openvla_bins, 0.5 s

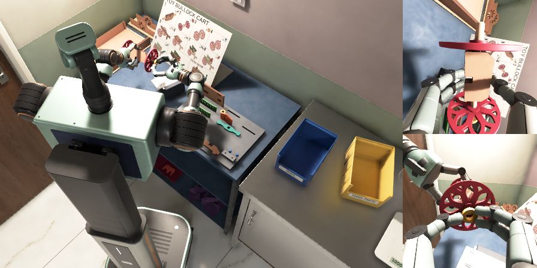R -213 -335 1598, -82 -45 35, 56 -74 37, 18, tips 0 -20 129, 12 15 131, -12 16 131. L -308 -360 1618, 34 -20 92, 30 -90 -31, 42, tips 0 44 146, 12 -15 146, -12 -15 146. Base. Camera 1367, 0 -56 -83

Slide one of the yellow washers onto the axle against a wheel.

121 125 131 128 133 132 8 128 128 128 128 128 128 128 128 128 128 128 128 128 128 128 54 128 128 128 128 128 128 128 128 128 128 128 128
